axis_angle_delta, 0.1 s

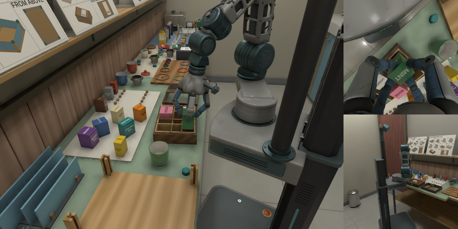R 278 91 127, 10 12 -99, 88 45 15, 40, tips 0 -29 157, 32 0 157, 0 30 157, -32 0 158. Base. Camera -86 760 600, 47 -70 -54, -84 -54 -2

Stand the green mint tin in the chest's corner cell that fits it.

position: 0.0 0.1 -0.5; rotation: -1.00 0.02 0.05 0.6; gripper: 2.5; thumb: 0.0 0.8 -0.3; index: -1.4 0.0 -0.5; middle: 0.0 -1.4 -0.5; ring: 1.5 0.0 -0.6
base: 0.0 0.0 0.0
